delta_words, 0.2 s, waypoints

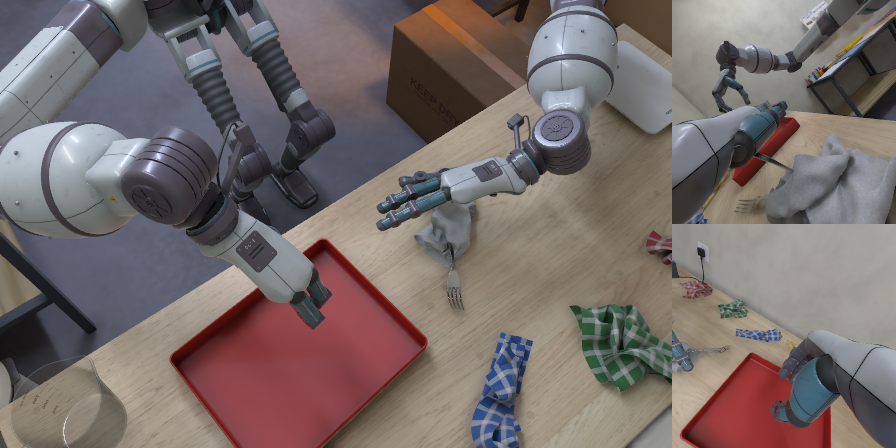R -58 743 329, 13 98 12, 72 0 -70, 40, tips 21 28 153, 30 88 154, 6 88 154. L 174 899 517, -38 89 -26, 85 45 27, 35, tips 72 -128 91, 37 -177 119, 6 -190 126. Base. Camera 1790, 0 87 50, 100 0 0

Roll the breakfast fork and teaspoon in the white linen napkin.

R right 1 down 2 near 2 tipaway 0 open 1t500500500m500500500 L left 2 down 12 near 9 tipaway 1 tipleft 1t500499500 B500500500
